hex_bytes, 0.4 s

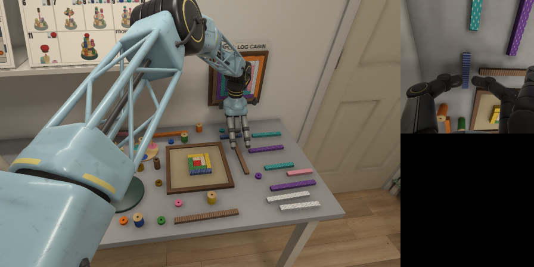R 145 640 808, 0 100 -6, 17 -6 -98, 16, tips 0 -21 158, 30 125 157, 0 19 160, -30 125 157. Camera 679, 0 63 78, 100 -1 0

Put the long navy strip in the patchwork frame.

8017EA9047FA81B807E54800800800800800800800800800800800800
